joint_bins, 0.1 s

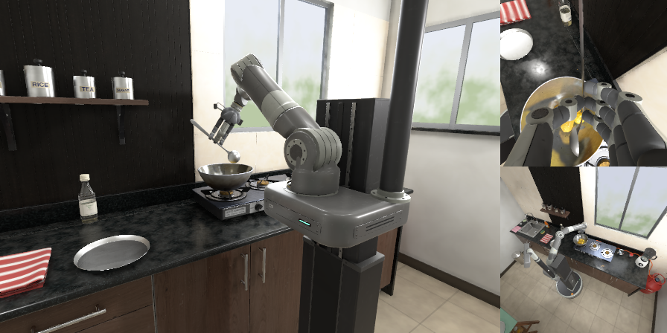R joints 85 50 -46 62 35 101 -44, -19 -725 1195, 46 -26 -85, -45 -89 3, 0, tips 0 -10 174, 30 7 175, 0 9 176, -30 8 176. Torso joints 855. Base. Camera 585 495 1346, -54 -82 -21, -83 55 1

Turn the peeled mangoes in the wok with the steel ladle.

115 124 115 142 128 113 149 0 128 128 128 128 128 128 128 128 128 128 128 128 128 128 128 128
